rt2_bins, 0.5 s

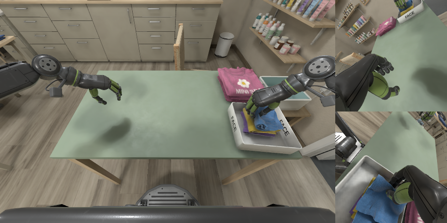R 411 -373 96, -3 -16 -99, 11 98 -16, 6, tips 15 40 123, 20 61 125, 4 62 125, -13 57 122, -27 57 110. L 479 244 117, 5 -13 -99, -36 92 -14, 46, tips 15 -17 124, 21 -77 125, 4 -78 126, -13 -78 122, -28 -80 109. Base. Head 0 52. Camera 97 -1 522, 62 0 -79, 0 -100 0

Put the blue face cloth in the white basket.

0 127 135 119 137 126 128 255 128 128 128 128 128 128 128 128 128 127 127 128 128 127 128 128 128 128 128 128 128 132 128 128 128 128 128 128 128 128 128 128 128 128 128 128 128 128 128 128 128 128
